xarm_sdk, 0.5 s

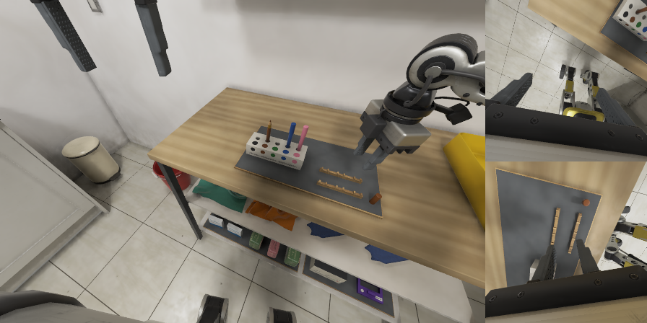R 447 -228 128, 6 -1 -100, -98 -18 -6, 36. L 354 220 339, 0 0 -100, 0 -100 0, 110. Base. Camera 119 13 418, 68 11 -73, 16 -99 0
right.set_servo_cartesian([446.7, -228.2, 128.1, -176.7, -1.2, -79.7])
right.set_gripper_position(275)
left.set_servo_cartesian([354.4, 220.1, 338.8, 179.9, 0.0, 0.1])
left.set_gripper_position(850)
base.move(0.0, 0.0, 0.0)

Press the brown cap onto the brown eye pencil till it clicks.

right.set_servo_cartesian([413.8, -281.8, 80.6, -179.1, 0.2, -100.4])
left.set_servo_cartesian([354.6, 220.0, 338.7, 179.9, -0.1, 0.1])
base.move(0.0, -0.1, 0.0)
